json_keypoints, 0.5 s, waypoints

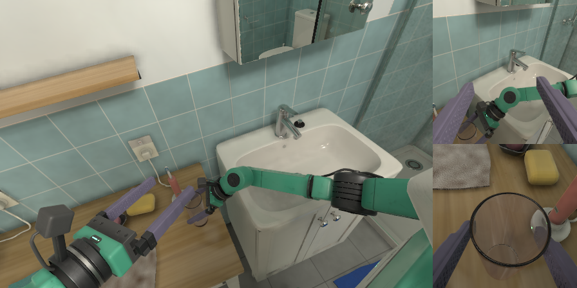R 551 87 94, 38 66 -64, 87 -50 0, 80. L 395 130 457, 47 -84 -26, -84 -52 18, 80. Camera 156 136 758, 64 -31 -70, -54 -83 -13
{"right": {"points": [504.6, 7.2, 171.0, 507.3, 111.7, 93.8, 593.9, 61.8, 94.0]}, "left": {"points": [338.9, 231.4, 488.9, 352.9, 104.2, 466.0, 436.7, 155.9, 448.4]}}

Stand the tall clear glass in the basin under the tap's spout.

{"right": {"points": [504.6, 7.5, 171.1, 519.6, 104.8, 93.8, 581.2, 69.3, 93.8]}, "left": {"points": [339.0, 231.7, 488.8, 353.0, 104.5, 465.8, 436.8, 156.3, 448.4]}}
